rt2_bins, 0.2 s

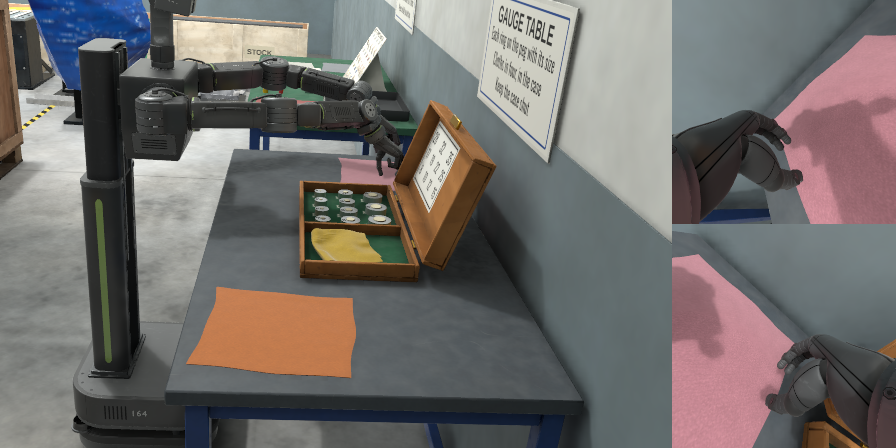R 708 24 47, 0 0 -100, 100 -5 0, 35, tips 12 15 104, 19 63 105, 5 64 105, -8 33 55, -18 33 50. L 720 254 47, 0 0 -100, -100 5 0, 35, tips 13 -15 104, 20 -64 105, 5 -63 105, -8 -34 56, -18 -33 50. Base. Camera 415 -1944 703, 7 92 -39, 100 -5 7

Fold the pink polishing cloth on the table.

0 128 127 128 128 128 128 143 128 128 128 128 128 128 128 128 128 128 128 128 128 128 128 128 128 128 128 128 128 143 128 128 128 128 128 128 128 128 128 128 128 128 128 128 128 128 128 128
